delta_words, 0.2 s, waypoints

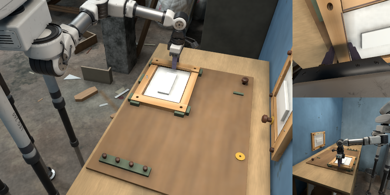R 133 706 1014, -3 100 1, -34 0 -94, 44. Base. Camera 1594, -1 68 74, 100 2 0

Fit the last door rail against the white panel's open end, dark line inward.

R right 1 down 2 tipright 1 close 12 B500500500
